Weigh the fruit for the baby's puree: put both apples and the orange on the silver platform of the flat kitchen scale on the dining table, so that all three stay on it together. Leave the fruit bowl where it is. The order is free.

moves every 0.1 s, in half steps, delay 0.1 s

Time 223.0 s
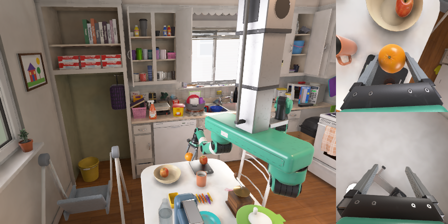C518 R671557543521414546409500542080e646664489 L541730628464593487441488580070e566680578

L626522516500536498500
L615540511500532498500
L583556505500524498500
L553560503500516500500
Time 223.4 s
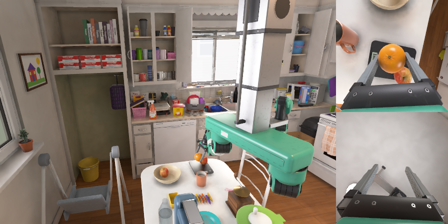C518 R671557543521414546409500542080e646664489 L561735631463593495459488590070e578683576

L524546502
hold
hold
L500500500
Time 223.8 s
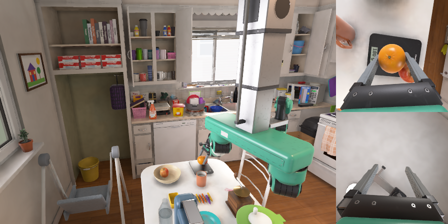C518 R671557543521414546409500542080e646664489 L566742632462593497463488592070e582685575

hold
hold
hold
L500512500
L500526500
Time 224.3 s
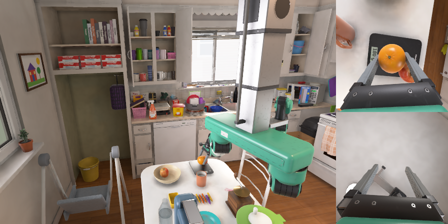C518 R671557543521414546409500542080e646664489 L566742631462593497463488592070e582685575

L500538500
L502542500
L502538500500502498500
L502532500
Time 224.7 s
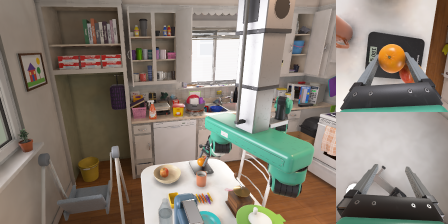C518 R671557543521414546409500542080e646664489 L566747631462593496463488592070e582685575

L500522500
L500516500500500500510
hold
hold
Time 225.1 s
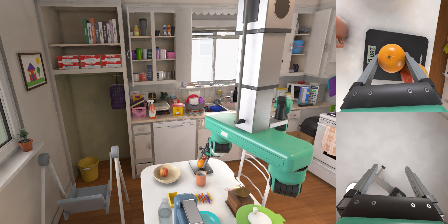C518 R671557543521414546409500542080e646664489 L566752631463593497464488592070e582685575

hold
L500502500
hold
hold
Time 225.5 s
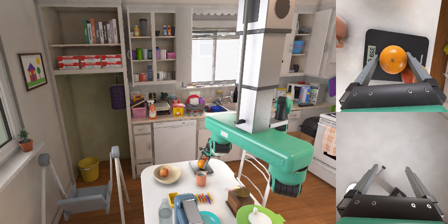C518 R671557543521414546409500542080e646664489 L566752631463593497464488592080e582684575

L500500500
hold
hold
L508478502
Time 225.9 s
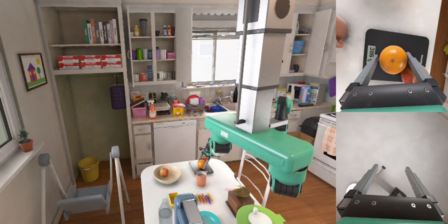C518 R671557543521414546409500542080e646664489 L566752631463593497464488592080e582684575

L517454504
L525422506500502500500
L522406504498506501500
L483412494497512503500
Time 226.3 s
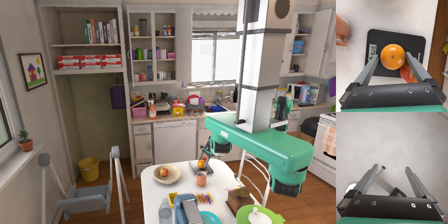C518 R671557543521414546409500542080e646664489 L568746632463593497464488592080e583684575

L437430482497518505500
L393460473496522507500
L374482468496526509500
L368496466494528509500
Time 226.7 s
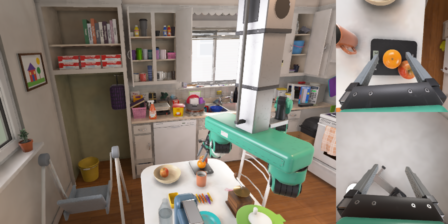C518 R671557543521414546409500542080e646664489 L561734630461592500472488595080e580688573

L367500464495530511500
L367500462495532511500
L370502461495534511500
L371502457495534511500
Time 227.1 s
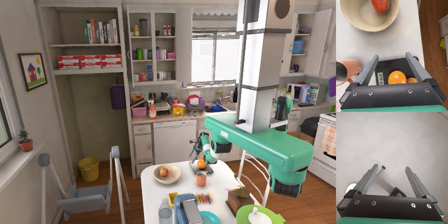C518 R671557543521414546409500542080e646664489 L540733625457590504490490599080e570695566

L371502455497532512500
L374502451497530512500
L377502448497528512500
L379506448498526510500
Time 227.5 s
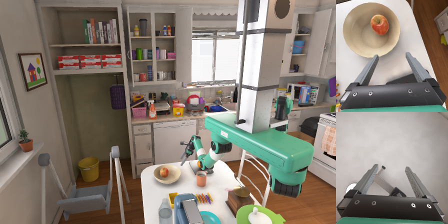C518 R671557543521414546409500542080e646664489 L518733617453588511509492599080e562701558

L384514452498524510500
L402522463498518508500
L426530475499512506500
L455522489
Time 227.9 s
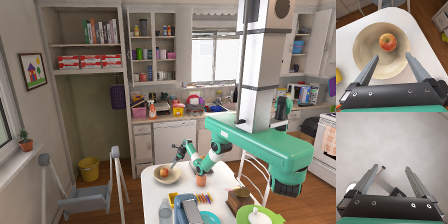C518 R671557543521414546409500542080e646664489 L499735609451586517523494597080e555704550

L479514495
hold
hold
L500500500
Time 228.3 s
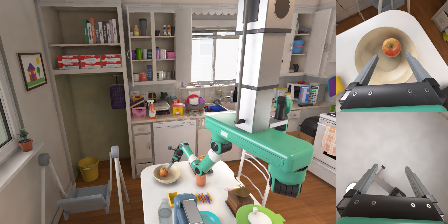C518 R671557543521414546409500542080e646664489 L494738608450585518526495597080e553705548

hold
L495508503
L484524506
L470546511
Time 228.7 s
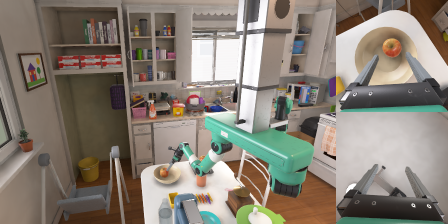C518 R671557543521414546409500542080e646664489 L493738608450585518526495597080e553705548

L459564514502502500500
L457570516
L459568514
L466556512
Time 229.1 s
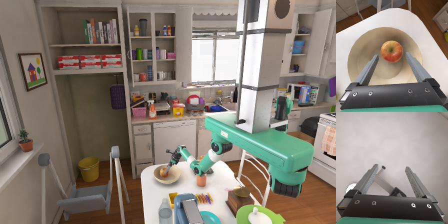C518 R671557543521414546409500542080e646664489 L488747610450585518526495596080e551704549

L475542510
L484526506
hold
hold
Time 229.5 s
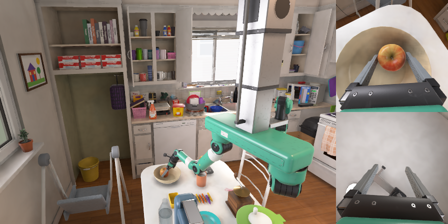C518 R671557543521414546409500542080e646664489 L483756612450585518526495596080e548701551

hold
L500500500500500500496
hold
hold
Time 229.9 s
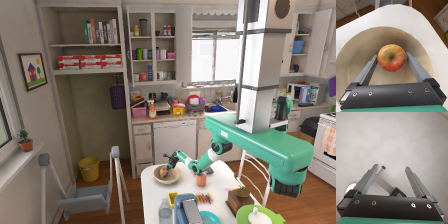C518 R671557543521414546409500542080e646664489 L483756612450585519526494596078e548701551

L500500500500500500496
hold
L500500500500500500496
hold
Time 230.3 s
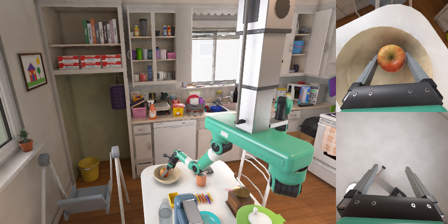C518 R671557543521414546409500542080e646664489 L483756612450585519526494596073e548701551

L500500500500500500496
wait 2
L500478500
L500454502
L503418505
L512396509
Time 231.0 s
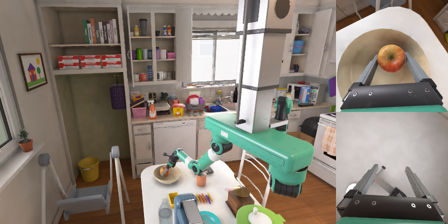C518 R671557543521414546409500542080e646664489 L483752612450585519526494596073e548701551

L538394522500502500500
L567406536500504500500
L594432551498506500500
L611456559498508500500
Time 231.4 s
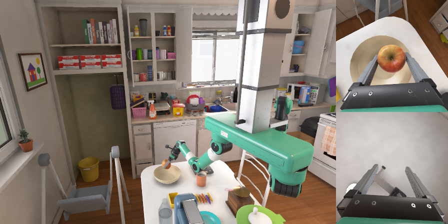C518 R671557543521414546409500542080e646664489 L489736615450585520528494596073e549700554

L619476566498510500500
L621488566500510500500
L623494567500510498500
L623496567500508498500
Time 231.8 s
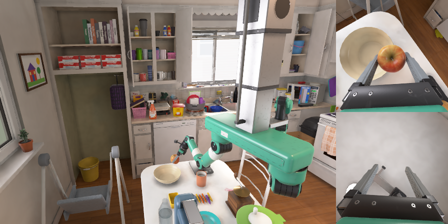C518 R671557543521414546409500542080e646664489 L509731626451585521533495594073e556699559

L623496567500508498500
L623496567500510500500
L623498567500510500500
L621504566500510500500
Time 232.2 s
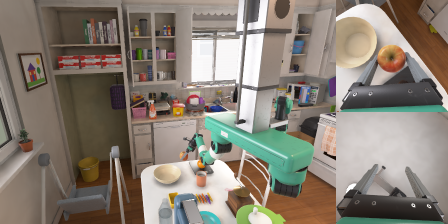C518 R671557543521414546409500542080e646664489 L529731637453585524537495593073e565696565

L616522563
L605540556500506498500
L578554541
L549560525502504499500
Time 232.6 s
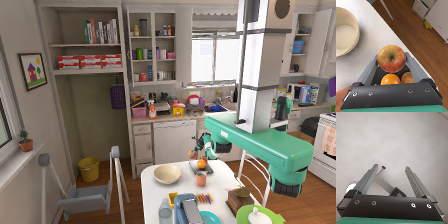C518 R671557543521414546409500542080e646664489 L547735647453585525541496591073e574689572

L522544512
L508526502
L502508500
hold
